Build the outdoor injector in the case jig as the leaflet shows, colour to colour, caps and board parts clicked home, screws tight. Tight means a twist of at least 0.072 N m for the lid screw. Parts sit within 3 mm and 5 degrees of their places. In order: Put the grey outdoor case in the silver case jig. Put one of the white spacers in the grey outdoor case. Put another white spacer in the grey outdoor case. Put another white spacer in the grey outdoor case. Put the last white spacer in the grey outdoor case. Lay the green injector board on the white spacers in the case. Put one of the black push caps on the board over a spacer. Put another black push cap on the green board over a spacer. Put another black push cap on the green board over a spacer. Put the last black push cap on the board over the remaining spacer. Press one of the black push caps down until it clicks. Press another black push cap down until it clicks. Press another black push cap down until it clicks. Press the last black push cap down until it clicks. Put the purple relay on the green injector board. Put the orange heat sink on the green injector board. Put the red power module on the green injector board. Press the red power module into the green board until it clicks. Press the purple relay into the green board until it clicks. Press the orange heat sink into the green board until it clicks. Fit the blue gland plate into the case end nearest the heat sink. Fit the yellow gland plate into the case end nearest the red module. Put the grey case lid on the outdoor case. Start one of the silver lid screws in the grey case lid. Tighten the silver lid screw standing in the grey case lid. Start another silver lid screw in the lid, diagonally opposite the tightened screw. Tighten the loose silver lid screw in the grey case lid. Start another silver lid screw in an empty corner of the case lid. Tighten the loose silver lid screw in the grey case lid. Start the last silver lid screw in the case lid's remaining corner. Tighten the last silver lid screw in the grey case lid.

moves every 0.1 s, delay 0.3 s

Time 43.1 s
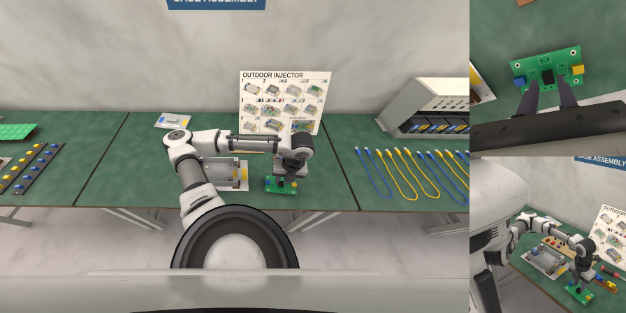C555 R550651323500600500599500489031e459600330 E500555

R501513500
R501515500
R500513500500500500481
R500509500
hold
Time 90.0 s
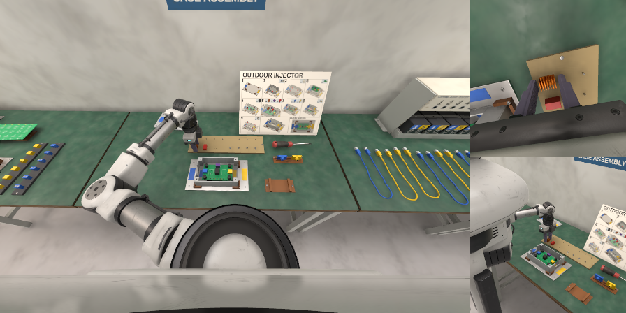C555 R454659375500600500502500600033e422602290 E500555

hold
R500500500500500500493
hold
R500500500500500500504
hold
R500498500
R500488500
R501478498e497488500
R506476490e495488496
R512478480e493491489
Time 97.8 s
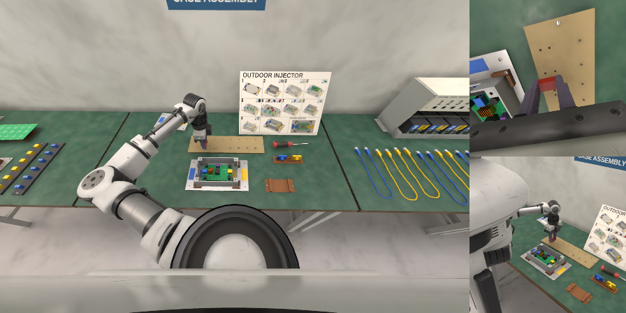C555 R469649369500600500502500600027e422595293 E500555

R531494457
R531500456e496504489
R530501457e497503491
R525503463
R520505471
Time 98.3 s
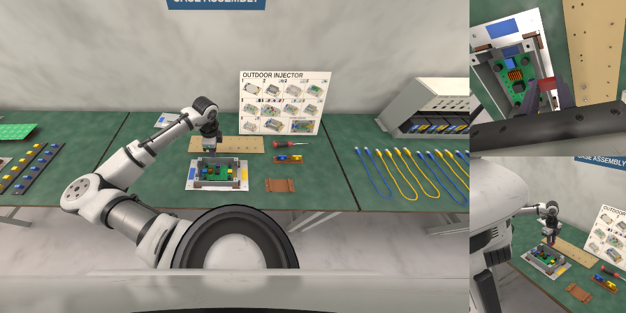C555 R482644350500600500503500600027e418594286 E500555

R512505484
hold
hold
hold
R499510500
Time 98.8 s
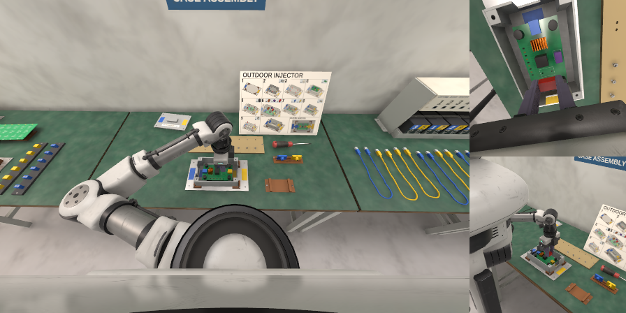C555 R490645338500600499503501600027e418596284 E500555

R499520499500499500500
R499523500
R499518500
R500512500
R500507500
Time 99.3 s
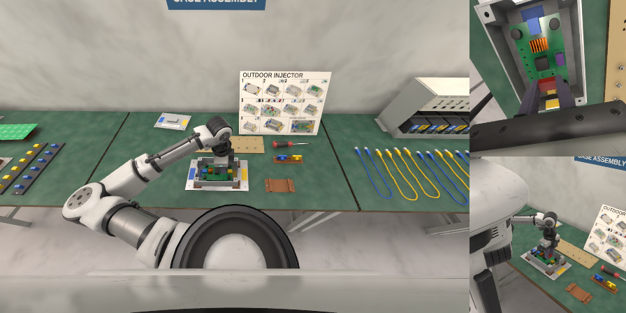C555 R490652338500600499502501600027e418599283 E500555

R500504500e500497501
R500503500e499497500
hold
hold
R500502500500500500510
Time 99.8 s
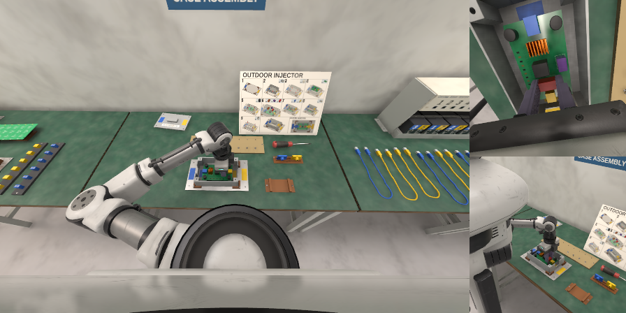C555 R490655338500600499502501600027e418600283 E500555

R500502500500500500507
hold
hold
hold
R500500500
hold
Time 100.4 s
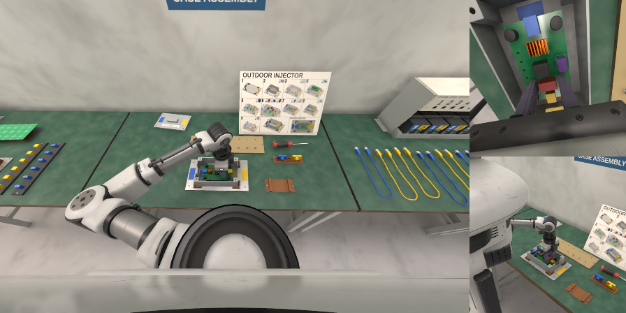C555 R490656338500600499502501600034e418601282 E500555

hold
R500489500
R500480500
R500482500
R500492500
R500498500
hold
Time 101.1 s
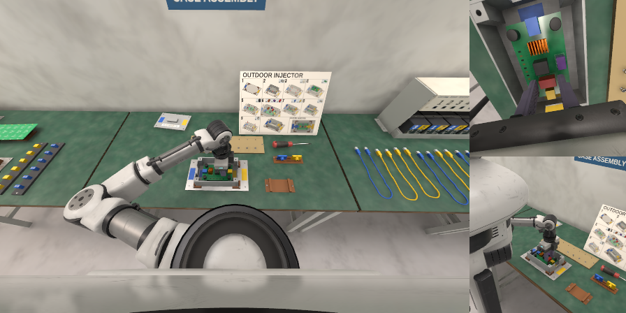C555 R490651338500600500502500600034e418598283 E500555

R500500500500500500466
hold
hold
hold
hold
hold
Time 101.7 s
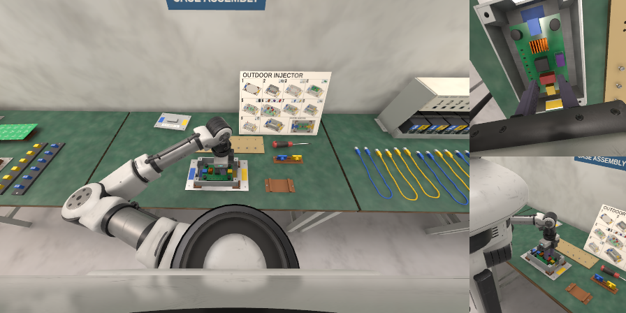C555 R490650338500600499502501600019e418598283 E500555

R500501500
R500506500
R501512500
R501516500
R501516500
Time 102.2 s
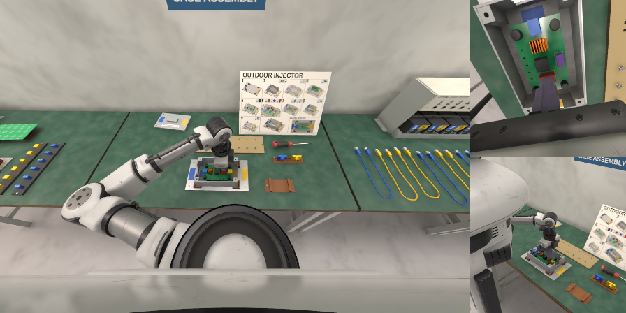C555 R490651338500600499502501600000e418599283 E500555

R500517500
hold
hold
R500503500
R499492501e499493502
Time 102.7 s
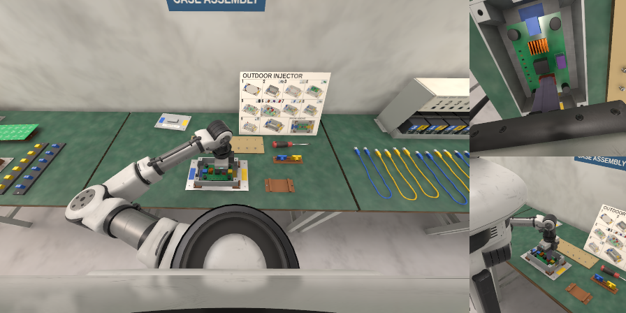C555 R490653338500600500502500600000e418600284 E500555

R494490507
R488493512
R483499516
R484502517
R490507511
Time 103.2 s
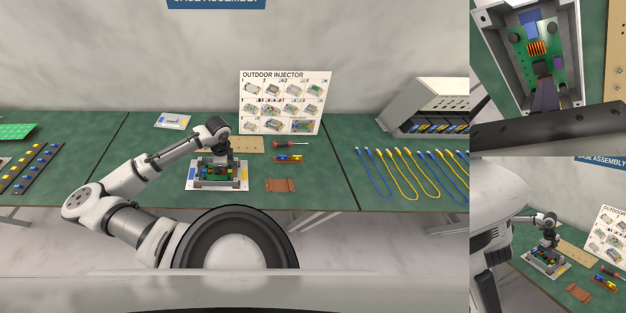C555 R488650340500600499502501600000e418598283 E500555

R496512504
R499515500
R500515500500500501500
R500517500
hold
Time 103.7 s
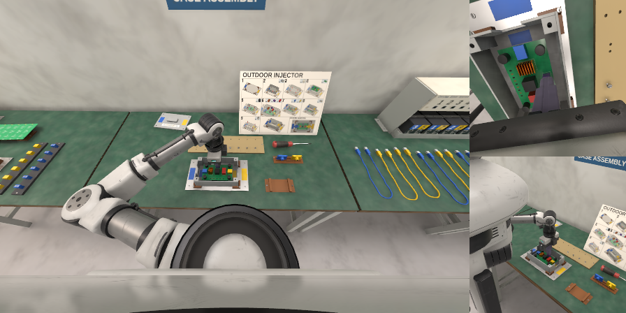C555 R483653345500600500502500600000e418599283 E500555

hold
R500502500e499497500
R499491499e497492499
R493490493500500500500e495493490
R486493486e492496479
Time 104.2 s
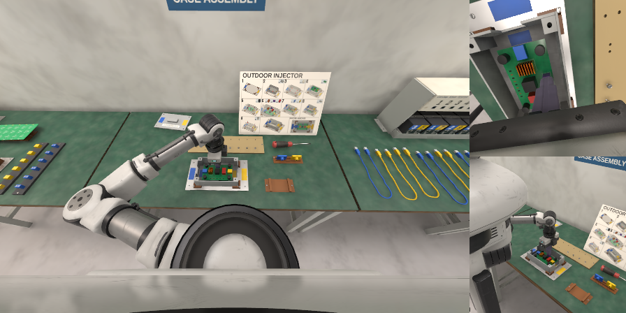C555 R483653345499600500502500600000e418599283 E500555

R482499483
R483502484
R489506490
R496511496
R500515500
